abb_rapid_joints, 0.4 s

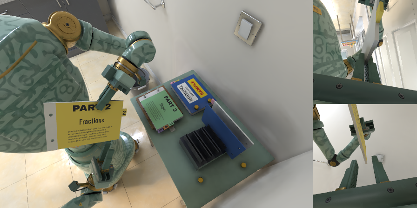R joints 69 28 -122 90 -97 -96 1, 370 -7 202, 6 78 63, 84 -38 40, 30. L joints 45 37 -20 127 142 -98 -27, 336 76 353, -21 -89 -40, 84 -38 39, 5. Torso joints 343. Base. Camera 637 -45 750, -32 42 -85, 87 49 -8
T_ROB_R: MoveAbsJ [68.6,28.5,-122.4,90.1,-97.3,-96.4,1.4], vmax, fine, tool0;
T_ROB_R: g_MoveTo 30.4;
T_ROB_L: MoveAbsJ [45.0,36.8,-20.4,127.3,141.7,-97.7,-26.7], vmax, fine, tool0;
T_ROB_L: g_MoveTo 4.6;
Set_torso [343.0];
Set_base [0.0,0.0,0.0];

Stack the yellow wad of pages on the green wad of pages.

T_ROB_R: MoveAbsJ [70.6,26.9,-122.2,92.6,-96.0,-93.0,-1.8], vmax, fine, tool0;
T_ROB_L: MoveAbsJ [44.6,36.8,-20.0,127.1,142.0,-97.6,-27.1], vmax, fine, tool0;
T_ROB_L: g_MoveTo 0.0;
Set_base [-0.1,0.1,0.0];
